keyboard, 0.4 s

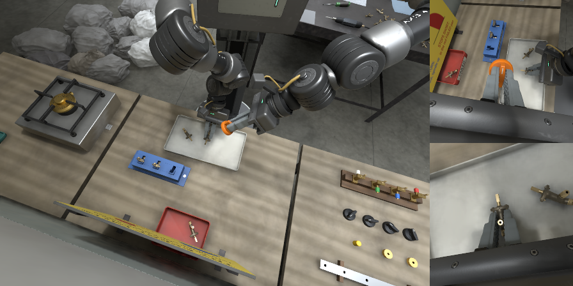R 14 714 378, -16 87 -47, -94 1 33, 10. L 74 466 278, -69 73 -1, 28 27 92, 10. Base. Camera 1562, 5 90 43, 100 -5 0

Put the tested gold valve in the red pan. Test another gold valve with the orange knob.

R> a1 r45 s9 k3 q22 l6 x10 L> x10
